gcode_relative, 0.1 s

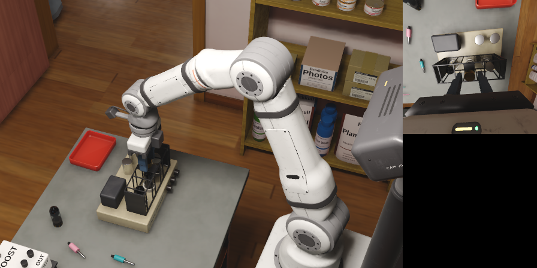R 525 -61 996, 0 0 -100, 11 -99 0, 36. Base. Camera -14 794 2162, 28 -62 -73, -91 -41 0

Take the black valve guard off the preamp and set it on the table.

G91 G1 X-0.2 Y0.2 Z-2.3
